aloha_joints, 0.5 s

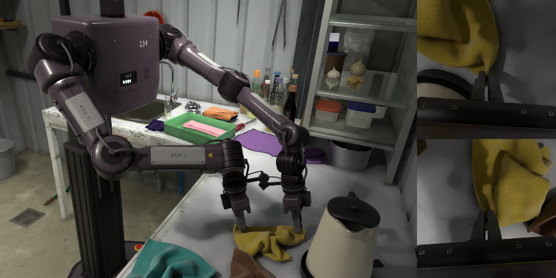R joints 48 9 -60 67 -71 -52 79, 534 11 38, 22 7 -97, 67 -74 10, 4. L joints 66 8 -75 34 -57 -24 -68, 680 100 39, 29 -6 -96, -14 98 -10, 5. Torso joints 781. Camera 836 -714 676, -47 78 -42, 85 53 5
[1.148, 0.138, -1.313, 0.590, -0.986, -0.410, -1.191, 0.05, 0.829, 0.155, -1.043, 1.172, -1.235, -0.901, 1.386, 0.03, 0.781]

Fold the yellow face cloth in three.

[1.133, 0.129, -1.282, 0.570, -0.973, -0.430, -1.225, 0.06, 0.829, 0.156, -1.060, 1.165, -1.213, -0.891, 1.376, 0.00, 0.799]
